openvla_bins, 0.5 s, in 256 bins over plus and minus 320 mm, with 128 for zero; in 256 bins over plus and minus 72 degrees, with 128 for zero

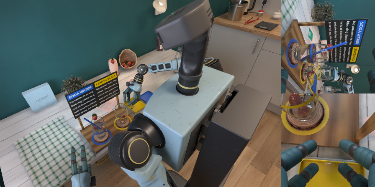R -72 51 1079, -39 90 20, -72 -43 54, 27, tips 18 -22 131, 19 22 131, -19 22 131, -19 -22 131. L -245 274 703, -28 -56 77, -1 -81 -59, 112, tips 19 66 131, 19 -66 131, -19 -66 131, -19 66 131. Base. Camera 823, -4 -76 -65

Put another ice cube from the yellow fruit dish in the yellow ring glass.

128 135 134 128 128 128 63 128 128 128 128 128 128 128 128 128 128 128 128 128 128 128 128 128 128 255 128 128 128 128 128 128 128 128 128 128 128 128 128 128 128
